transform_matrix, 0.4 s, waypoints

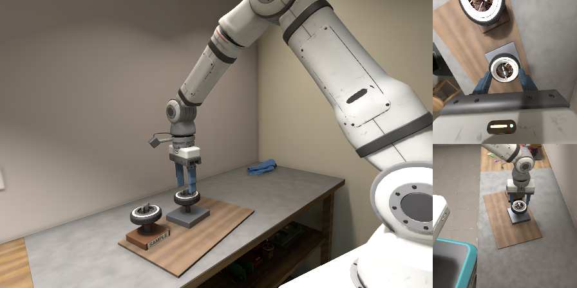R 551 194 113, 0 0 -100, 99 17 0, 60. Camera -98 412 362, 88 -44 -18, -45 -89 -4
matrix: -0.166 0.986 0.000 0.551 0.986 0.166 0.000 0.194 0.000 0.000 -1.000 0.113; gripper: 0.060

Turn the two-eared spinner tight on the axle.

matrix: -0.166 0.986 0.001 0.536 0.986 0.166 0.000 0.188 0.000 0.001 -1.000 0.173
